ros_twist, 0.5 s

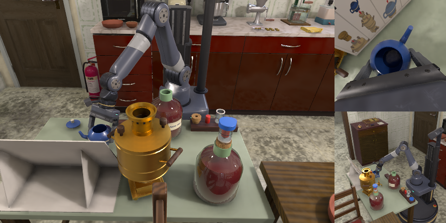R 477 -330 69, 40 -22 -89, -47 -88 0, 102. Base. Camera 1191 -65 672, -83 1 -56, 0 100 1

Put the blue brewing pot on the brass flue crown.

twist: {linear: {x: 0.054, y: 0.060, z: 0.201}, angular: {x: 0.00, y: 0.00, z: 0.04}}
gripper: {position: 0.092}
cmd_vel: {linear: {x: 0.000, y: 0.000}, angular: {z: 0.000}}
